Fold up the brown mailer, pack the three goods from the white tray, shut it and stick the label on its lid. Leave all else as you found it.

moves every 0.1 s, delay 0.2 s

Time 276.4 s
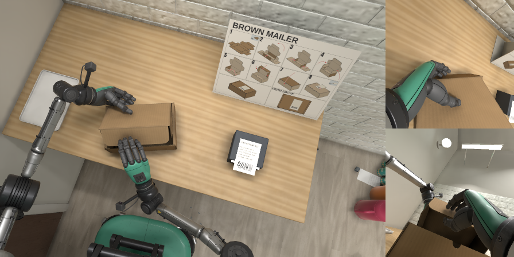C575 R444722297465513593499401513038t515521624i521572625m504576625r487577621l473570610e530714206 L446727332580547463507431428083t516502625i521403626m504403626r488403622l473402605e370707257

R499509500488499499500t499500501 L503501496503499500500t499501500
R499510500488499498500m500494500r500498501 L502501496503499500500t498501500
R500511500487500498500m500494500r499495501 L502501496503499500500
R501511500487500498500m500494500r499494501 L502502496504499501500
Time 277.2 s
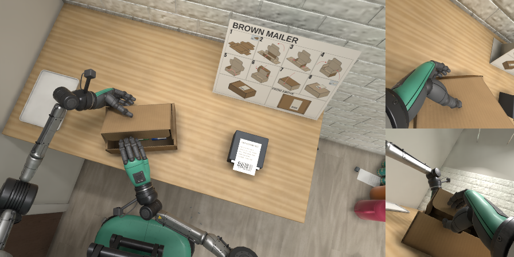C575 R444729295465542584496410543037t516527623i521579625m504578625r488580621l473581609e534711203 L446727330580551468508438422086t516504625i521403626m504403626r487403622l473404606e367711254

Rt500496500
Rt500502500r500502501 Lt497499500l499499499
R501500502499500500500t500504500r500503501 Lt496498500l499498499
hold
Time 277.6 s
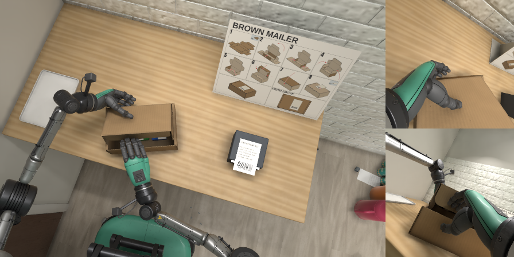C575 R444732295466550579495415552053t515511624i521579625m504579625r487576622l473581609e534711203 L446727330580552470508441419087t516504624i521403626m504403626r487403622l472404607e366712254

Rr500504500
Ll499498499
Rr499505500 L501502498t496497501l499498499
R500501499499500500500 L501504497504499500500t495497501l500497498
R500502499498500500500r499505500e501497502 L501505496506500500500
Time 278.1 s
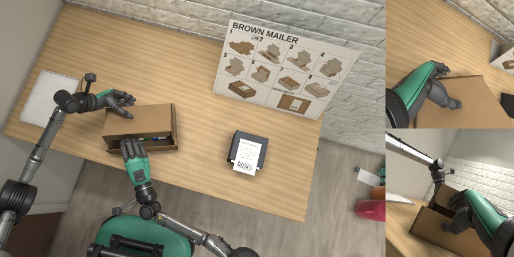C575 R444732295466551579495415553051t515514624i521579625m504579625r488578622l473581609e534710203 L446727330580552470508441420086t516504624i521403626m504403626r487403622l472403606e366712253

Rr500505500
R500499501r500506500 L501504498501500501500
Lt493497500l498496498
L502504498
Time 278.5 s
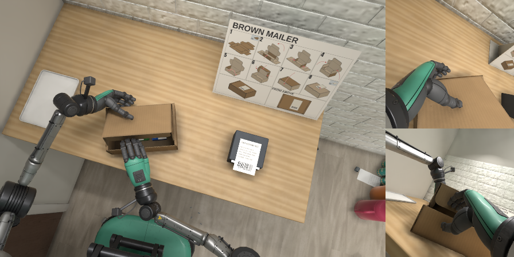C575 R444733295466552578495416554050t515514624i521579625m504579625r487578621l473582609e534710204 L446728329580553472508445417086t518504625i521403626m504403626r487403622l473403606e364713252

R500500500r500506501 L500500500500500500500t492496500
Lt492496499
Lt492497499
Ll499497498
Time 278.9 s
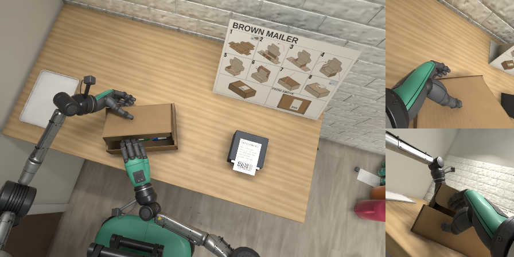C575 R444733294466552578495416554051t515514624i521579625m504579625r487580622l473581609e534710204 L446727330580553471507444417085t515503625i521403626m504403626r487403622l472402606e365713253

hold
hold
R500500500499500500500 L500506497504500501500
R499501499498501499500 L500512494509500502500
R498502497498501499500 L501514492511501503500
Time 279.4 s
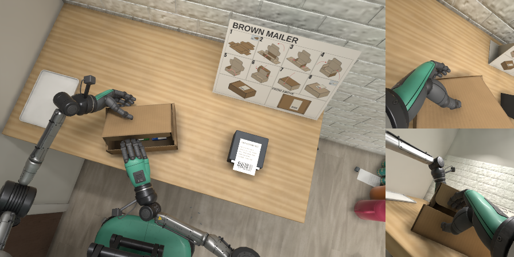C575 R444733294466553578495416554051t515514624i521579625m504579625r487580622l473582609e534710203 L446727329580553473508446416085t515503624i521403626m504403626r487403622l472402606e364713252

R498501496498501499500 L501513493511501502500l499497498
R500499493 L501512494509500502500l498497498
R502495489499500500500r500504500 L501513494507500502500t490495501
R503489488495501498500m500503500 L502513495506500501500t488495501l497497498
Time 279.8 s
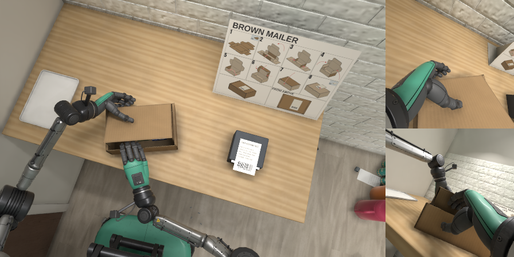C575 R443734292468555577495418557049t515514624i521579625m504577625r487580622l473581609e534711203 L446730328579558480508458409087t518505624i521403626m504403626r487403622l474402605e361717249

R504484490489503495500 L502513496506500501500t488494500l496497498
R504481494481506491500e506475515 L501512496505499500500l496497498
R504480498475507488500e500468526 L500510497504499500500
R503480501473507486500m500499500r500498500e493466532 Ll497497498
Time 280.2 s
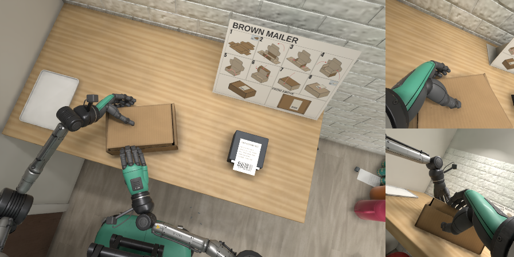C575 R445730287473564571494425566051t515514624i521579625m504580625r488582622l473581609e537708202 L446732327577561484508465407085t512503625i521403626m504403626r487403622l473401605e359719247

R503482506474507486500r500496500e486468534 Lt495496500
R501487512478505489500 Lt496496500l498497498
R498496519487503494500 Lt497496500
R498506521
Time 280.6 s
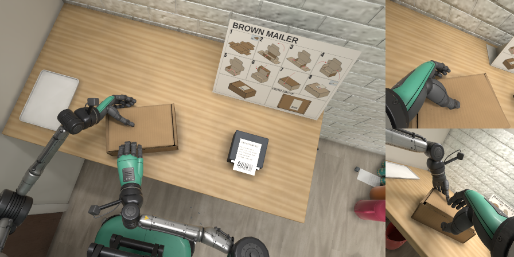C575 R447723288494591542492458590050t515514624i521580625m504579625r487580622l473582609e533692217 L446732327577562486508468406085t512503624i521403626m504403626r487403622l471401605e358720246

R499516515499501499500 Lt498496501
R499521507 Ll499497498
R500521502500500500500 L500503499t499496501
R500518501 L499500500t499496500
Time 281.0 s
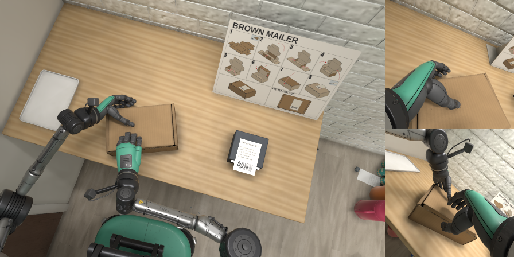C575 R447728294497593537492463592050t515514624i521580625m504579625r487580622l473582609e529694220 L446733327577562485508468406085t512503624i521403626m504403626r487403622l471401605e358720246

R500515500e500504498 L497494500500499499500
R500513499e500502499 L495487501t501500500
R500508500 L494482502499499499500t503503500l499497498
Rm500500501 L495484502t503504500l500501500
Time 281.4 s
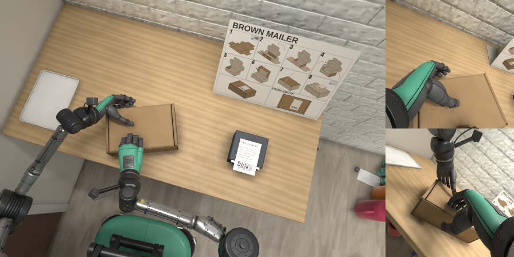C575 R447735295497593538492462592050t515514624i521580625m504579625r487580622l473582609e529696219 L445730327578561486508468406082t512500625i521403626m504403626r487403622l471401605e358719247

L497491501
hold
R500503500m500501501 Ll500498499
L500500501
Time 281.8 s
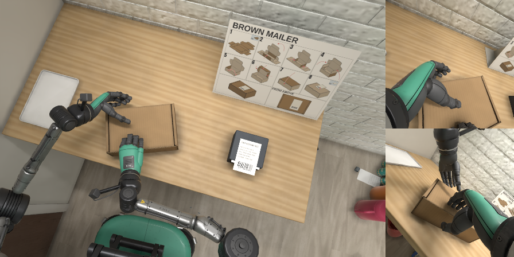C575 R447735295497592538492462592050t515514624i521580625m504579625r487580622l473582609e529696219 L444726328578561485509467406086t514504625i521403626m504403626r487403622l473405607e357718248

hold
hold
L501500501
L501500502
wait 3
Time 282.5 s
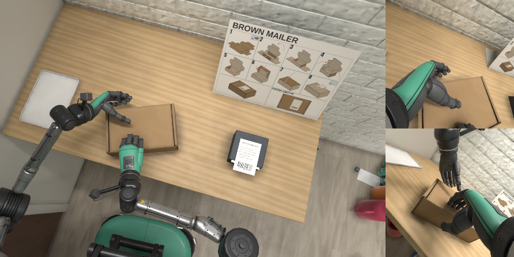C575 R447735295497592538492462592050t515514624i521580625m504579625r487580622l473582609e529696219 L444726328578561485509467406086t514504625i521403626m504403626r487403622l473405607e358717248

R501491498499499500500t500504500i500496500m500496501r500495500l500496500 L490487494501500501500t501497500i500504500m500504500r500503500l500505502
R504479497499498500500t500510500i500490500m500490500l500490500 L480474487503500503500t501491500i500509500m500509500r500509500l500510502
R512472498502498501500t500504500i500498500m500499499r500495500l500495500 L474474483509504507500t500489500i500511500m500511500r500511500l500512502
R522475499506498501500t501510499i500496500m500498499r500494500l500496500 L475482481514508511500t500490500i500511500m500512500r500511500l499510500
R533480500509499501500t500502500i500497500m500496500l500498500e527489474 L475487480517512514500t500490500i500511500m500512500r500511500l499506499
